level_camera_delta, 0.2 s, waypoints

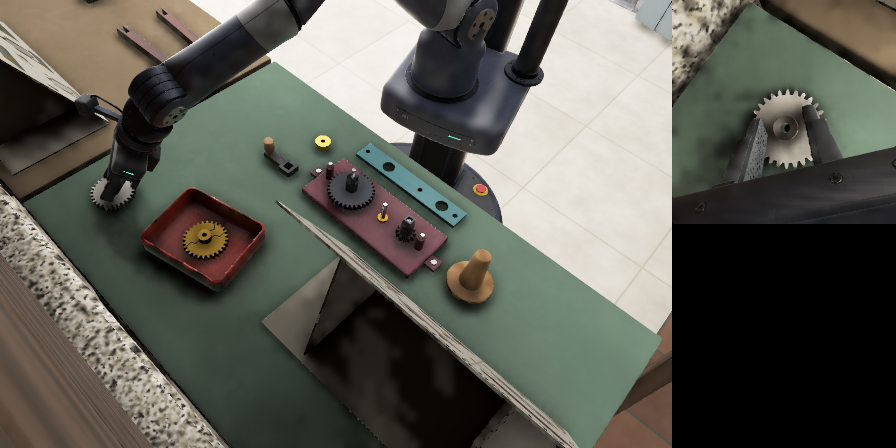R -345 733 592, -54 84 -7, -12 0 99, 36. Base. Camera 761, 5 81 58, 100 -6 0

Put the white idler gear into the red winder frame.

R500499500501500500464 B500500500
